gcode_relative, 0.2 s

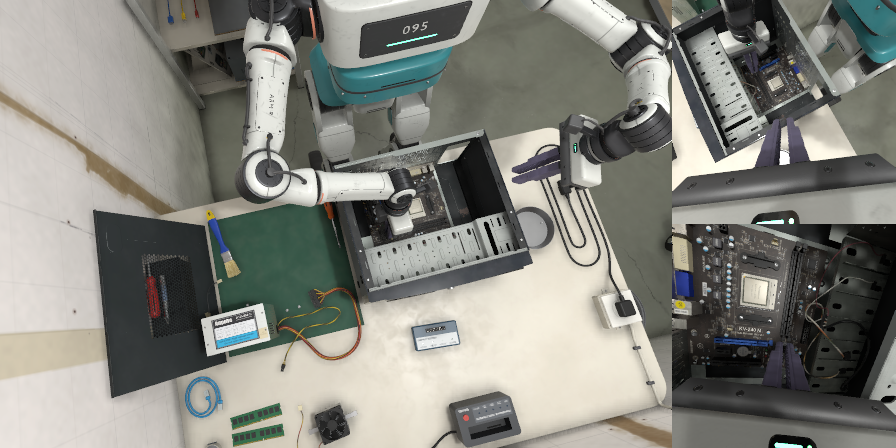R 430 -69 750, 19 0 -98, 98 1 19, 7. L 415 201 981, -13 -35 -93, -94 34 0, 12. Base. Camera 609 -259 1802, -22 5 -97, 24 97 -1

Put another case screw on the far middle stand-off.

T1 G91 G1 X0.1 Y1.0 Z-2.2 A0.0 B0.0 C0.0 S5.9
